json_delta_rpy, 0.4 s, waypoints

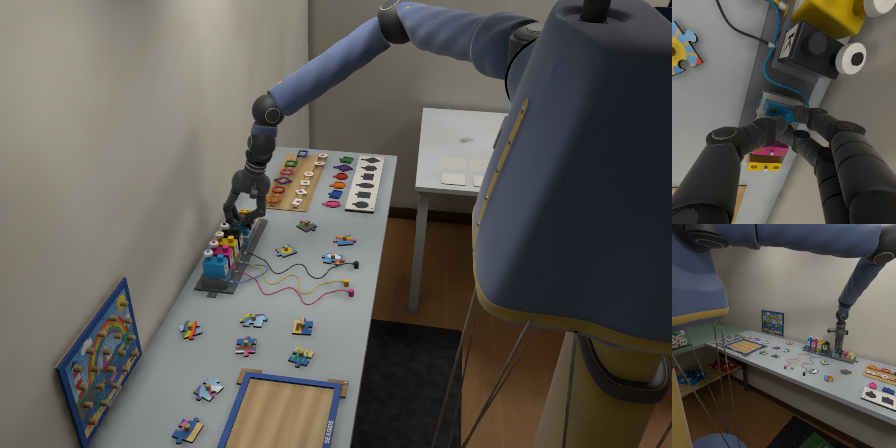R 799 -485 870, 28 5 -96, 92 29 28, 0, tips 0 -7 173, 15 18 180, -15 -1 174. Base. Camera 265 1012 1842, 14 -84 -53, -99 -17 1

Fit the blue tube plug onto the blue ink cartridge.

{"arm": {"position": {"x": 3.2, "y": -0.7, "z": 1.0}, "rotation": {"roll": -0.4, "pitch": 0.6, "yaw": 9.8}, "thumb": {"thumb_x": 0.0, "thumb_y": 25.1, "thumb_z": -14.9}, "index": {"index_x": 0.0, "index_y": -34.3, "index_z": -16.1}, "middle": {"middle_x": 0.0, "middle_y": -15.0, "middle_z": -8.1}}}
